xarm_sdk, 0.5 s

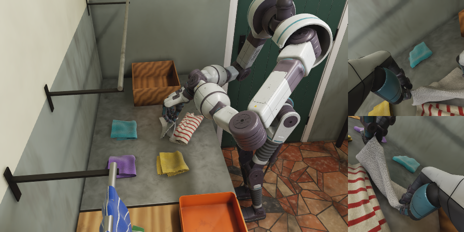R 536 -86 845, 14 2 -99, 98 15 14, 0, tips 21 43 154, 32 61 155, 6 63 155. L 567 86 940, 10 1 -100, -100 -2 -10, 0, tips 19 -43 154, 31 -61 155, 6 -62 155. Base. Camera 666 1351 1913, -7 -79 -60, -100 10 -1
right.set_servo_cartesian([535.6, -85.8, 845.0, 171.8, 0.0, 98.8])
right.set_gripper_position(0)
right.move_thumb(21.4, 42.8, 154.3)
right.move_index(32.4, 61.3, 154.5)
right.move_middle(5.9, 62.7, 154.6)
left.set_servo_cartesian([567.3, 86.3, 940.0, -174.4, 0.5, -89.1])
left.set_gripper_position(0)
left.move_thumb(18.5, -43.1, 154.0)
left.move_index(30.9, -61.4, 154.6)
left.move_middle(6.1, -62.4, 155.1)
base.move(0.0, 0.0, 0.0)

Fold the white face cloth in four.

right.set_servo_cartesian([555.3, -97.2, 902.5, 171.8, 0.4, 96.1])
right.move_thumb(24.6, 70.6, 144.4)
right.move_index(28.2, 44.3, 147.8)
right.move_middle(6.5, 55.4, 151.0)
left.set_servo_cartesian([586.1, 82.4, 962.8, -174.4, 0.6, -89.1])
left.move_thumb(24.4, -70.8, 144.2)
left.move_index(28.7, -44.9, 147.5)
left.move_middle(6.7, -53.3, 150.3)
base.move(0.1, 0.0, 0.0)
